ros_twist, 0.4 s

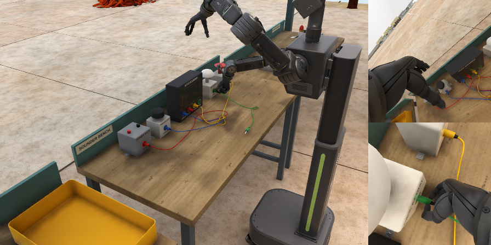R 636 -190 40, 43 59 -69, -6 -74 -67, 7, tips 15 26 91, 15 53 92, 5 37 62, -8 34 56, -18 33 50. L 528 212 535, 0 0 -100, -100 0 0, 81, tips 13 10 103, 18 -89 104, 3 -90 105, -11 -90 102, -24 -88 86. Base. Camera -290 1558 973, 49 -71 -50, -84 -55 -3

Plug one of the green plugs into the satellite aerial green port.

right_twist: {linear: {x: 0.002, y: 0.000, z: -0.002}, angular: {x: 0.00, y: 0.00, z: 0.00}}
right_gripper: {position: 0.003}
right_thumb: {thumb_x: 0.000, thumb_y: 0.002, thumb_z: -0.004}
right_index: {index_x: 0.002, index_y: -0.011, index_z: -0.005}
right_middle: {middle_x: 0.000, middle_y: 0.000, middle_z: 0.000}
right_ring: {ring_x: 0.000, ring_y: 0.000, ring_z: -0.002}
right_little: {little_x: 0.000, little_y: 0.000, little_z: 0.000}
left_twist: {linear: {x: 0.000, y: 0.000, z: 0.000}, angular: {x: 0.00, y: 0.00, z: 0.00}}
left_gripper: {position: 0.081}
left_thumb: {thumb_x: 0.000, thumb_y: 0.000, thumb_z: 0.000}
left_index: {index_x: 0.000, index_y: 0.000, index_z: 0.000}
left_middle: {middle_x: 0.000, middle_y: 0.000, middle_z: 0.000}
left_ring: {ring_x: 0.000, ring_y: 0.000, ring_z: 0.000}
left_little: {little_x: 0.000, little_y: 0.000, little_z: 0.000}
cmd_vel: {linear: {x: 0.000, y: 0.000}, angular: {z: 0.000}}
